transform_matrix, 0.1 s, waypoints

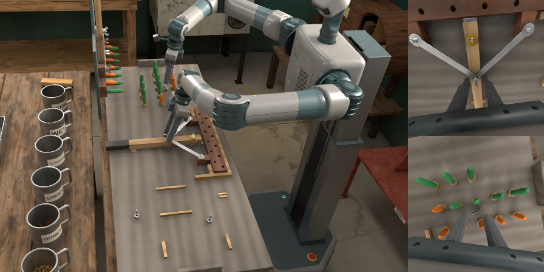R 573 -382 90, 13 -5 -99, -35 -94 0, 42. L 627 -4 72, 27 2 -96, -6 100 0, 36. Base. Camera 861 1321 1204, -21 -74 -64, -97 21 8
right matrix: 0.927 -0.352 0.131 0.573 -0.349 -0.936 -0.046 -0.382 0.139 -0.003 -0.990 0.090; gripper: 0.042
left matrix: -0.960 -0.062 0.272 0.627 -0.059 0.998 0.018 -0.004 -0.272 0.001 -0.962 0.072; gripper: 0.036
base: 0.000 0.000 0.000

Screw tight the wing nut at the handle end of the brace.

right matrix: 0.928 -0.350 0.131 0.572 -0.347 -0.937 -0.046 -0.382 0.139 -0.003 -0.990 0.090
left matrix: -0.992 -0.061 0.109 0.627 -0.060 0.998 0.010 -0.004 -0.109 0.003 -0.994 0.078
